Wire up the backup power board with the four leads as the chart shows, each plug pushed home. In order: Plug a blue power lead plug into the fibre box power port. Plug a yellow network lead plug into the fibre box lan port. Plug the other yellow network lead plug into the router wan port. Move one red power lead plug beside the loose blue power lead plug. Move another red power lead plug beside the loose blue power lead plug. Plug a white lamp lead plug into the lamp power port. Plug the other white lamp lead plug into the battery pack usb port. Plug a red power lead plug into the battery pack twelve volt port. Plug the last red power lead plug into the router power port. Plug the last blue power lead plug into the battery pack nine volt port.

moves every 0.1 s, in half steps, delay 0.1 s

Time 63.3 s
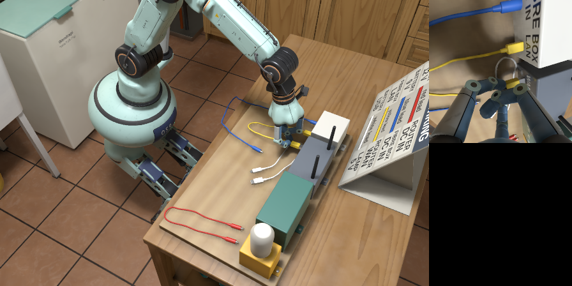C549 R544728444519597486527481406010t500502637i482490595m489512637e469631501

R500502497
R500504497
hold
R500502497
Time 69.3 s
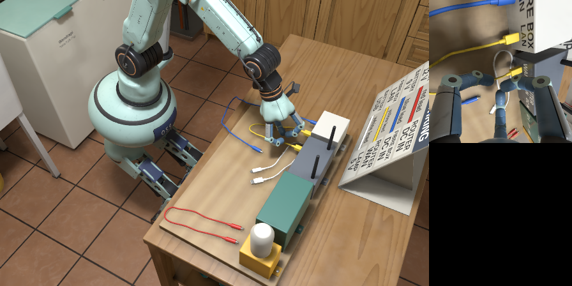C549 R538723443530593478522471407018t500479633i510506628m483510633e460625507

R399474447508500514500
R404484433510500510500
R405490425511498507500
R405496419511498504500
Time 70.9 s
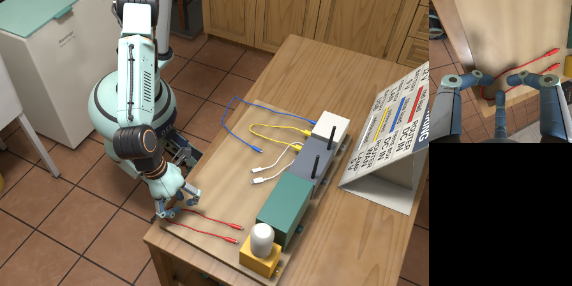C549 R468730393534594493528483406025t500479633i518510632m483510632e447635477

hold
hold
Ri495498501
hold
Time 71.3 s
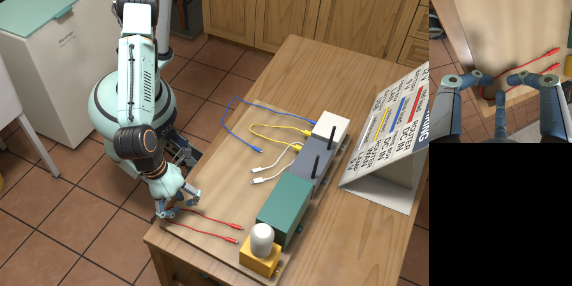C549 R468730393533594493528483406024t500479633i517510633m483510632e447634477

Ri492496495
Ri492495494
Ri492495494
Ri493496494
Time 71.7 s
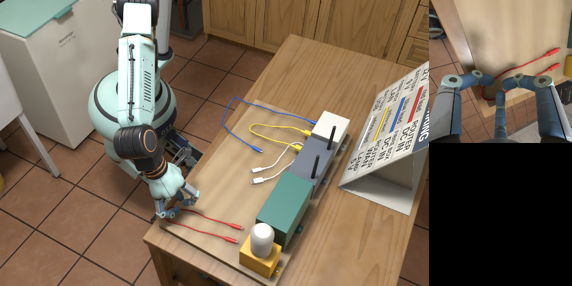C549 R468730393533594493528483406018t500479633i509505628m483510632e447634477

Ri493496493
Ri493496493
Ri494496493
Ri494497493
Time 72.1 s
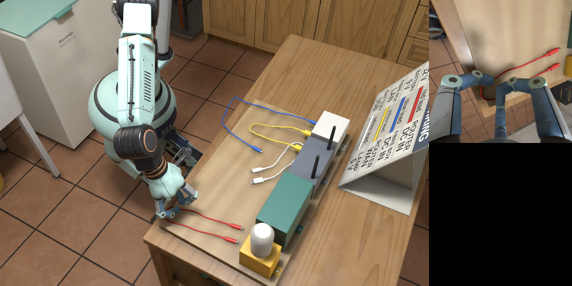C549 R468730393533594493528483406012t500479633i501500621m483510632e447634477

Ri494497492
Ri495497492
Ri495497492
R503504500i496497493
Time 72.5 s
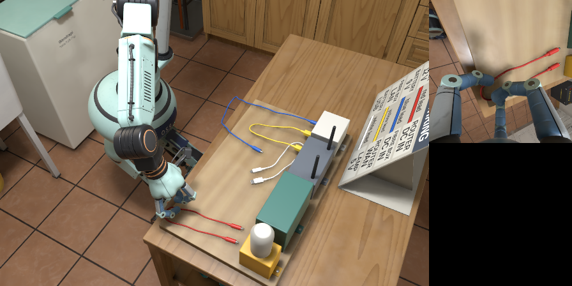C549 R468730393533594493528483406016t500479633i494497611m483510632e447634477

R504508499i496497494
R507510499i496498495
R507510499i496498495
R506508501i496498495
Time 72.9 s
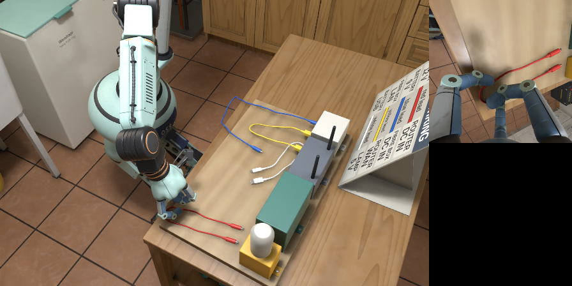C549 R470731393533594493528483406020t500479633i489494604m483510632e448635477

R503508500i496498495
R502510499i496498495
R502510499i496498495
R500508500
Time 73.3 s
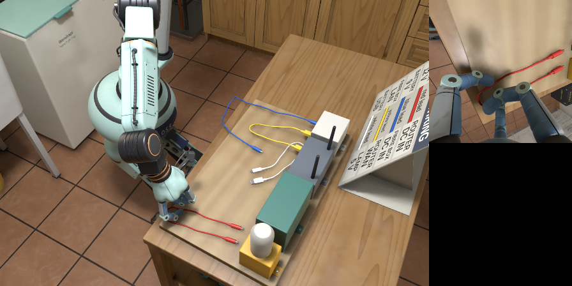C549 R470733393533594493528483406023t500479633i484491598m483510632e448636476

R501506502
R500506500
R500504500
R500502500
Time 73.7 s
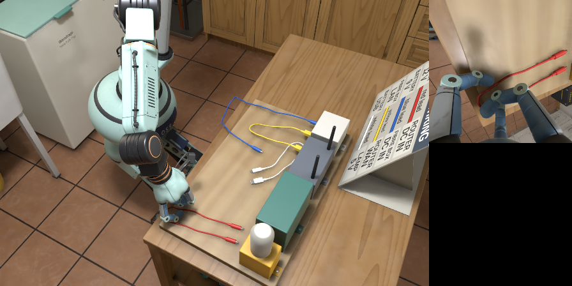C549 R470735393533594493528483406025t500479633i482490596m483510632e448636475

R500502500
R500504500
R500504500
R500504500
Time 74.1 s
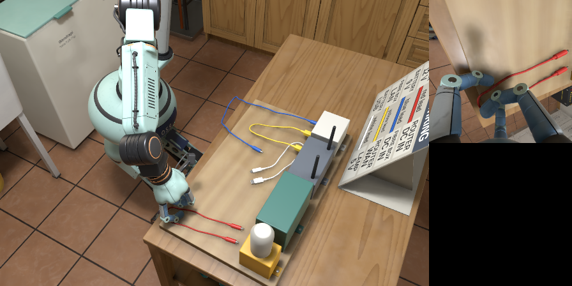C549 R470735393533594493528483406025t500479633i482490596m483510632e448636475

R500504500
R500500500
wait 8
Rt500498504m504497501
Rt500501504m505497500
R500500500t500504505m506497499
Rt500507502m507496497
